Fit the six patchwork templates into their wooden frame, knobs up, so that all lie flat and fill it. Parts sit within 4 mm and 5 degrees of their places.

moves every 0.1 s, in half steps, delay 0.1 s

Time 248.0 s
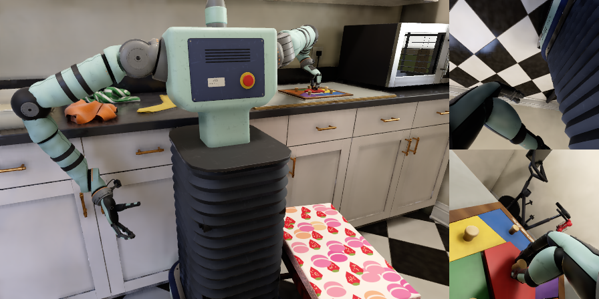C520 R615557624506600496544494411007t513527605i518548606m504546605e587495578 L432629438597503475515413547081t513510603i518411604m503411605e374538438

R499504498
R501504497
R501504497
R499504498
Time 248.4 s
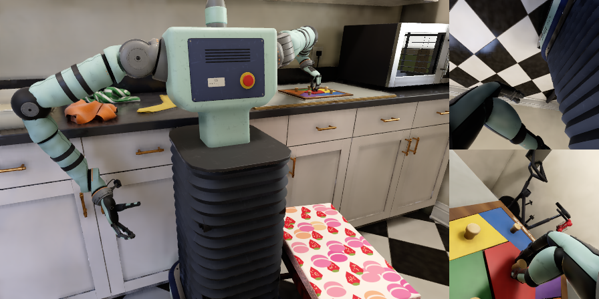C520 R615558624507600496544494410007t513527605i518548606m504546605e587496578 L432629438597503475515413547081t513510603i518411604m503411605e374538438

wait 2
Rt500506498i500495498
Rt500502500i500498500m500499500
R499496496t500499500i500501500m500501500
Rt500499500i500501500m500502500
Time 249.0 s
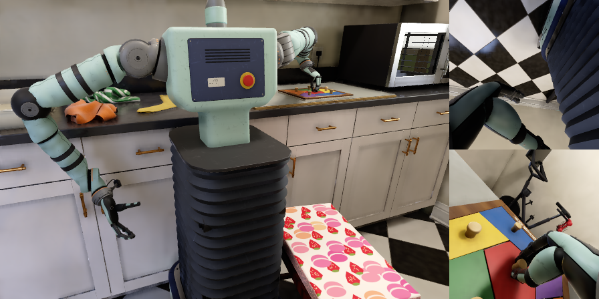C520 R615559624507600496544494410007t513527605i518549606m504546605e587496578 L432629438597503475515413547081t513510603i518411604m503411605e374538438

R501494497t500498500i500502500m500503500
Rt500498500i500502500m500503500
Rt500495500i500507500m500507500
R499492498t500490500i500511499m500512500
